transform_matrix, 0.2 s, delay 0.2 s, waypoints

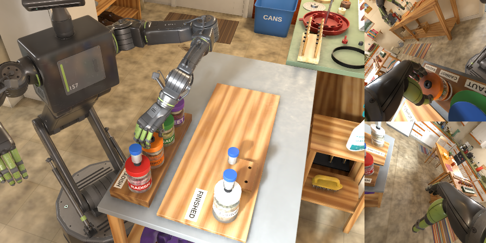R 357 -352 281, 0 0 -100, 100 0 0, 96, tips 15 -12 123, 21 106 124, 4 106 125, -13 107 122, -28 104 102. L 409 49 148, 2 -3 -100, 8 100 -2, 57, tips 11 -9 124, 21 -80 125, 5 -81 124, -12 -77 121, -27 -79 109. Base. Camera 1112 -414 991, -56 48 -68, 65 76 0
right matrix: 0.000 1.000 0.001 0.357 1.000 0.000 0.002 -0.352 0.002 0.001 -1.000 0.281; gripper: 0.096; thumb: 0.015 -0.012 0.123; index: 0.021 0.106 0.124; middle: 0.004 0.106 0.125; ring: -0.013 0.107 0.122; little: -0.028 0.104 0.102
left matrix: -0.996 0.082 0.023 0.409 0.082 0.996 -0.026 0.049 -0.025 -0.024 -0.999 0.148; gripper: 0.057; thumb: 0.011 -0.009 0.124; index: 0.021 -0.080 0.125; middle: 0.005 -0.081 0.124; ring: -0.012 -0.077 0.121; little: -0.027 -0.079 0.109
base: 0.000 0.000 0.000

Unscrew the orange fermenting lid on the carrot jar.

right matrix: 0.000 1.000 -0.001 0.358 1.000 0.000 0.001 -0.352 0.001 -0.001 -1.000 0.281
left matrix: -0.954 -0.301 0.008 0.407 -0.301 0.954 -0.009 0.052 -0.005 -0.011 -1.000 0.134; gripper: 0.054; thumb: 0.015 -0.011 0.125; index: 0.021 -0.080 0.126; middle: 0.004 -0.082 0.125
